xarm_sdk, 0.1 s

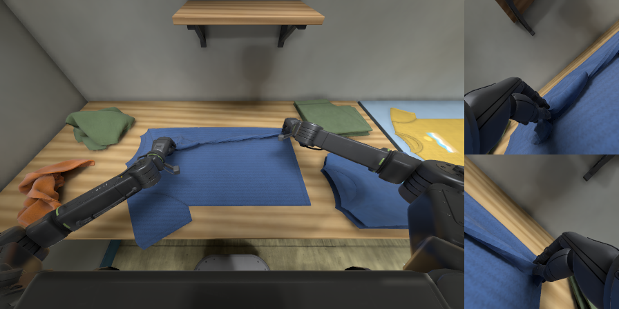R 640 -238 29, 32 0 -95, 95 0 32, 0, tips 13 32 105, 18 42 105, 3 41 106, -11 39 102, -24 41 92. L 543 244 34, 55 0 -83, -83 0 -55, 0, tips 13 -34 106, 18 -46 106, 2 -41 106, -11 -39 102, -24 -41 92. Base. Head 0 52. Camera 128 0 523, 61 0 -79, 0 -100 0
right.set_servo_cartesian([640.2, -238.1, 29.1, 161.1, 0.1, 90.0])
right.set_gripper_position(0)
right.move_thumb(12.6, 32.2, 104.6)
right.move_index(18.4, 42.0, 105.5)
right.move_middle(2.7, 41.0, 105.9)
right.move_ring(-10.6, 38.9, 102.3)
right.move_little(-23.7, 40.8, 91.9)
left.set_servo_cartesian([543.0, 244.2, 34.5, -146.4, 0.1, -89.7])
left.set_gripper_position(0)
left.move_thumb(13.1, -34.3, 105.6)
left.move_index(18.3, -45.6, 106.5)
left.move_middle(2.4, -41.0, 105.9)
left.move_ring(-10.5, -39.1, 102.5)
left.move_little(-23.6, -40.8, 91.8)
base.move(0.0, 0.0, 0.0)
head.move(0.0, 52.1)

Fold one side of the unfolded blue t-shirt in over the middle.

right.set_servo_cartesian([641.0, -238.0, 27.4, 166.2, 0.1, 90.0])
right.set_gripper_position(121)
right.move_thumb(12.5, 22.7, 104.0)
right.move_index(17.8, 56.6, 105.5)
right.move_middle(2.9, 54.3, 105.3)
right.move_ring(-11.2, 56.9, 102.8)
right.move_little(-24.2, 60.6, 92.5)
left.set_servo_cartesian([543.9, 244.2, 31.7, -154.6, 0.1, -89.8])
left.set_gripper_position(139)
left.move_thumb(13.1, -22.4, 104.5)
left.move_index(17.7, -57.3, 105.5)
left.move_middle(2.5, -56.8, 105.8)
left.move_ring(-11.0, -58.4, 102.5)
left.move_little(-24.3, -60.2, 92.5)
base.move(-0.2, 0.0, 0.0)
